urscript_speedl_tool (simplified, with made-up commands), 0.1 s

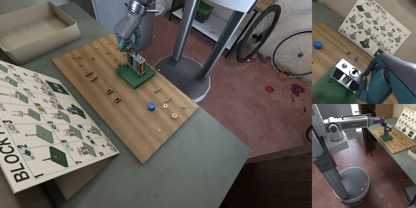R -60 400 471, 6 100 -4, -71 1 -71, 1, tips 17 33 104, 19 62 104, 7 35 85, -9 31 76, -17 31 66. Base. Camera 1325, 9 86 50, 99 -11 0

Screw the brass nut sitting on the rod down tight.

speedl(in_tool([-0.002, 0.008, 0.000, -0.03, -0.02, -2.01]), a=5)
rq_move(254)
set_thumb([0.000, 0.000, 0.000])
set_index([0.000, 0.000, 0.000])
set_middle([0.000, 0.005, 0.010])
set_ring([0.000, -0.002, 0.011])
set_little([0.000, 0.000, 0.000])
set_base([0.000, 0.000, 0.00])
